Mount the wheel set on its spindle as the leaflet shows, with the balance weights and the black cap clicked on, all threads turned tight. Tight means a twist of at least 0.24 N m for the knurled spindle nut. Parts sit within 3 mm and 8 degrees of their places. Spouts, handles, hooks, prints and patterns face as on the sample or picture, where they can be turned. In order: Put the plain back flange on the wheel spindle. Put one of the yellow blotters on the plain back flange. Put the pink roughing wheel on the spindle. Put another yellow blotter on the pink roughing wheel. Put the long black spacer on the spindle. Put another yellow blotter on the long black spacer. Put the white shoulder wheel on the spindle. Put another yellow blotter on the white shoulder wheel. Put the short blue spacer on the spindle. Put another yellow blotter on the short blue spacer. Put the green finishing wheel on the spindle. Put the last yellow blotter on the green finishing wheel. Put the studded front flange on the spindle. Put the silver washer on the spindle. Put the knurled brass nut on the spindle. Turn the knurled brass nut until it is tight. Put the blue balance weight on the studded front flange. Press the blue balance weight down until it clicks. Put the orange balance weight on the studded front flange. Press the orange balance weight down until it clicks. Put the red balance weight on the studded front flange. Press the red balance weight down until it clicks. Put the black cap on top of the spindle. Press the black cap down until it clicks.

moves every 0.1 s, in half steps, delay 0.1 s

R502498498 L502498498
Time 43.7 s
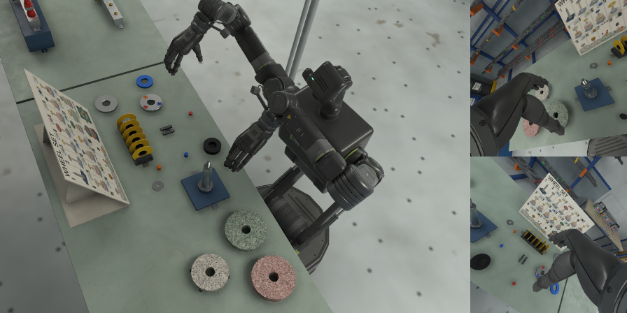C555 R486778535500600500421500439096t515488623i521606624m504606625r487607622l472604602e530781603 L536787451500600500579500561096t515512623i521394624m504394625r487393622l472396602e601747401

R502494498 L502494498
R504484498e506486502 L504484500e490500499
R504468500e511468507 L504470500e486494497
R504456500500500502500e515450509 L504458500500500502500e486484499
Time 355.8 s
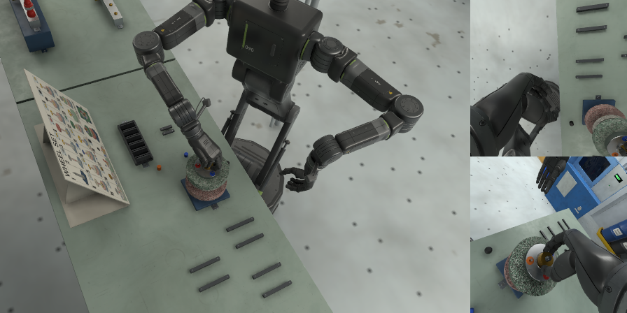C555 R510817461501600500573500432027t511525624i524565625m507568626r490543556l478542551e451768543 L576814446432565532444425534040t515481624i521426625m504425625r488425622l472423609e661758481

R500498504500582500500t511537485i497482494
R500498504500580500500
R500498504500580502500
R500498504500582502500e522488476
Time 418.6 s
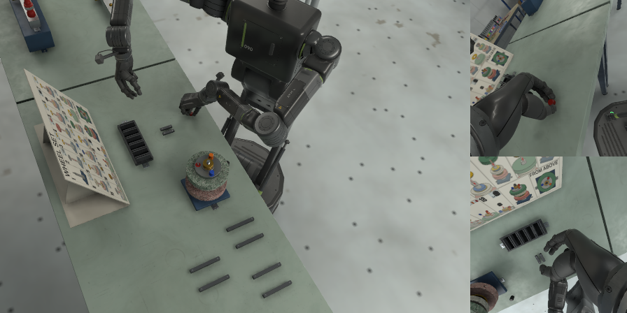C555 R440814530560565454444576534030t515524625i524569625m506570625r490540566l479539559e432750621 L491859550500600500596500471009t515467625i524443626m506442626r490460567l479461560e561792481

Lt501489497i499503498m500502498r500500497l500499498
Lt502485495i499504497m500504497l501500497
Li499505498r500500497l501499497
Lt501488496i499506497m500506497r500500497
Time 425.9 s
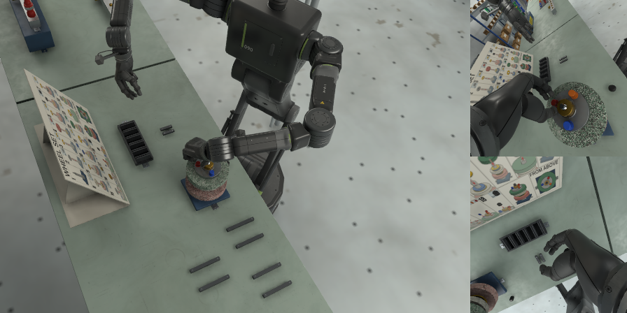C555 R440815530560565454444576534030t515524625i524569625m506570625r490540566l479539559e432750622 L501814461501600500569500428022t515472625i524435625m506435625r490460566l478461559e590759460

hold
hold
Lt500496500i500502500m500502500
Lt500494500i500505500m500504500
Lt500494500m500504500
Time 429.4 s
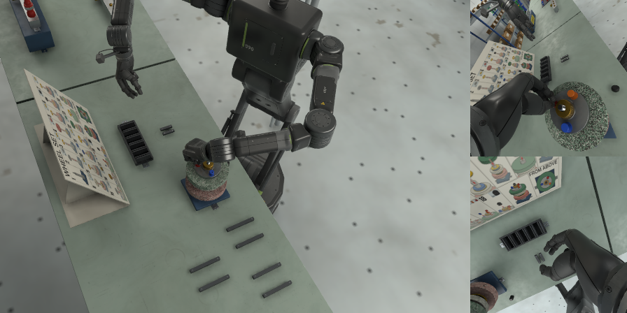C555 R441814531560565453444576534030t515524625i524569625m506570625r490540566l479539559e432750621 L501817461498600499570501428000t515457625i524449625m506450623r490457556l478458551e590761460

L504490498t500516500i502485501m501483502r500502507l501503505
L504470500t500521500i500484500m500480502r500502508l500502504
L506446502t500521500i499486500m500482501r500501506e504468498
L513436513t500509500m500493500l500500502
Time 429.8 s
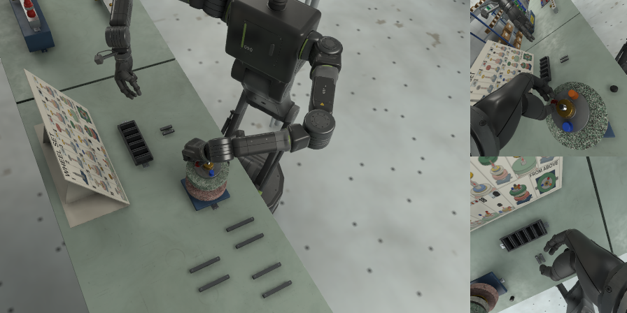C555 R440815530560565454445576534030t515524625i524569625m506570625r490540566l479539559e432750622 L501814461500600500569500428024t515473624i524434625m506432625r490460564l478461556e590758460

L533458541498498500500m500499500
L552494571
L567518590500496500500l501500502e573492494
L570524596502496500500
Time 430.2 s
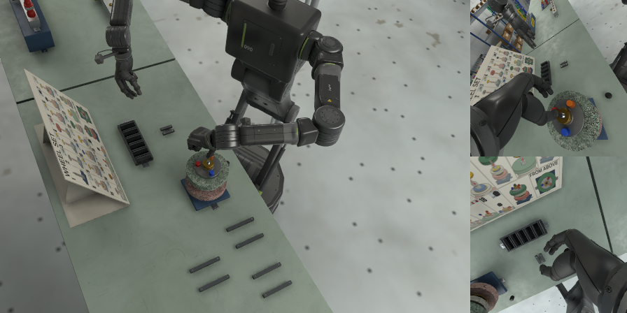C555 R440814530560565453444576534030t515524625i524569625m506570625r490540566l479539559e432750622 L508808470500600499570499429034t515478624i523429625m506429625r490460566l478461557e601754459

L570530596502494500500
L571536594502494500500l500500501
L566560576500490500500e556510503
L558584551500484500500e544520506
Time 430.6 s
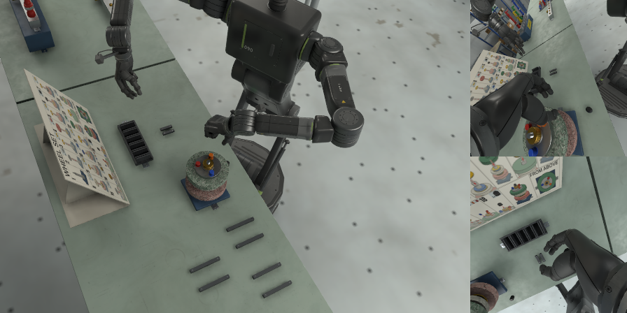C555 R440814530560565453444576534030t515524625i524569625m506570625r490540566l479539559e432750622 L521815488500600499573500432034t515478624i523429625m506429625r490460566l479461559e614755459

L545602516500478500500e534532505
L533614493502476500500e526544504
L520608482502480500500
L513596483500486500500
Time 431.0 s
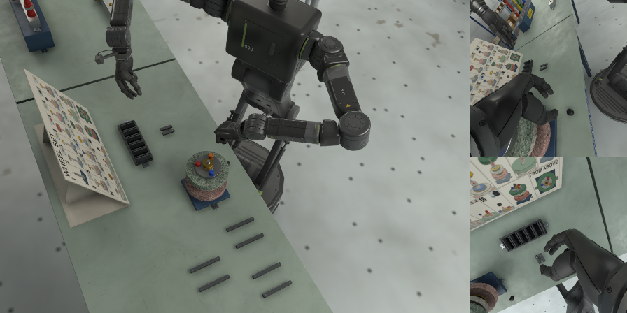C555 R440815530560565454444576534030t515524625i524569625m506570625r490540566l479539559e432750621 L529835491500600500582500443034t515478624i523429625m506429625r490460566l479461560e619763460

L509576491498492500500
L506554497
L502528498
L502508500500500502500
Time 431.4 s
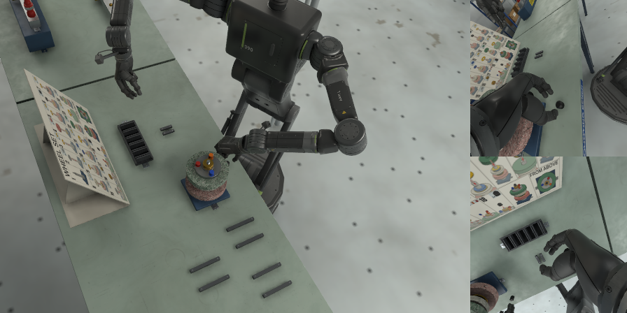C555 R440814530560565454444576534030t515524625i524569625m506570625r490540566l479539559e432750621 L530849489500600499585499448034t515478624i523429625m506429625r490460566l479461560e618769460

hold
hold
L502498500
L502506500
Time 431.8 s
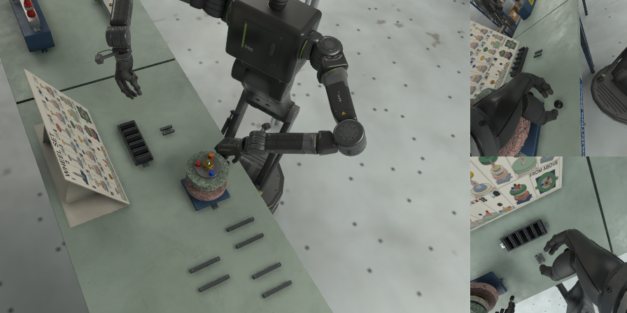C555 R440814530560565454444576534030t515524625i524569625m506570625r490540566l479539559e432750621 L530850489500600499585500448034t515478624i523429625m506429625r490460566l479461560e618769460

L500522500
L500532500
L500534500
L502530500
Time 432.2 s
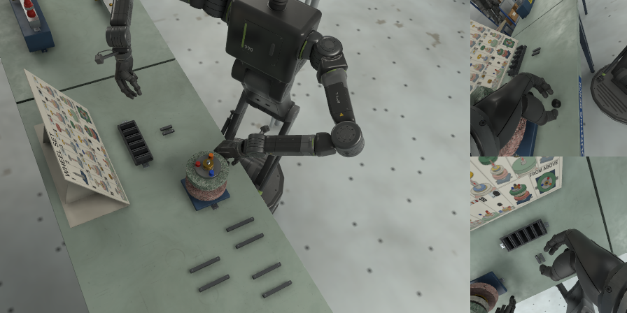C555 R440814530560565454444576534030t515524625i524569625m506570625r490540566l479539559e432750621 L529855489500600499585500448034t515478624i523429625m506429625r490460566l479461560e617772461

L502528500e490512501
L504520500e494504500
L502510500
hold
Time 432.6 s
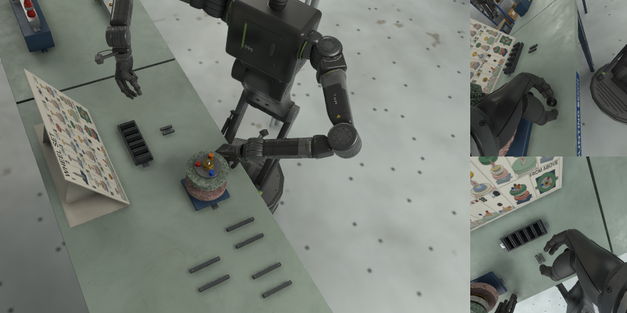C555 R440815530560565454444576534030t515524625i524569625m506570625r490540566l479539559e432750621 L530860489500600499585500448034t515478624i523429625m506429625r490460566l479461560e616774461

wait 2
Lt500495500i500505500m500504500
hold
Lt500495500i500505500m500504500
Lt500495500i500505500m500504500
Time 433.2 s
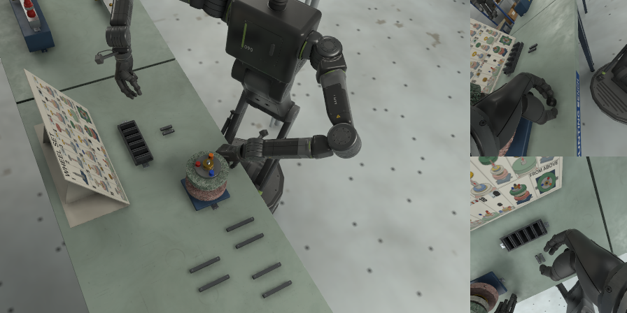C555 R440814530560565454444576534030t515524625i524569625m506570625r490540566l479539559e432750621 L529860489500600499585500448026t515474624i523433625m506432625r490460566l479461560e615774461

Lt500496500i500505500m500504500
Lt500495500i500505500m500504500
Lt500496500i500505500m500504501
Lt500500499i500501500m500504501
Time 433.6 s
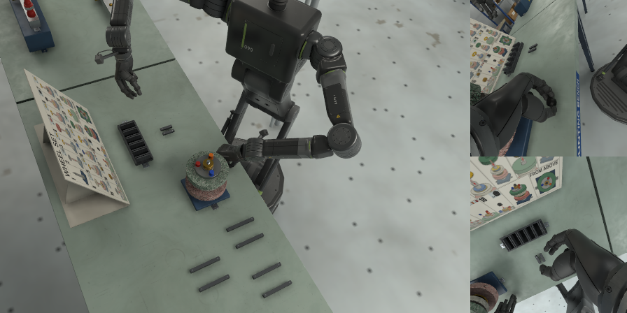C555 R440814530560565454444576534030t515524625i524569625m506570625r490540566l479539559e432750621 L529860489500600499585500448018t515470625i524438626m506437625r490460566l479461560e615774461

Lt500501499m500505500
Lt501494499i500504499m500501499
Lt501488497i499506498m500502498r500500498l500500498
Lt501489498i499504499m500500499r500500497l501500497
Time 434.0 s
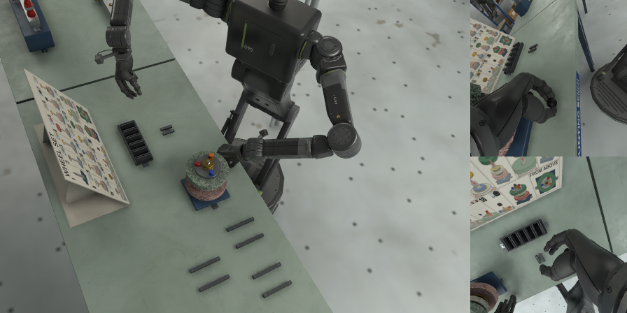C555 R440814530560565454444576534030t515524625i524569625m506570625r490540566l479539559e432750621 L529860489500600499585500448016t515471624i524439626m506439626r490460566l479461559e615774461

Li499505499m500502499r500500497
Lt501491498m500504498r500500497l501499497
Li499506498r500500497
Lt501491498r500500497l500500498
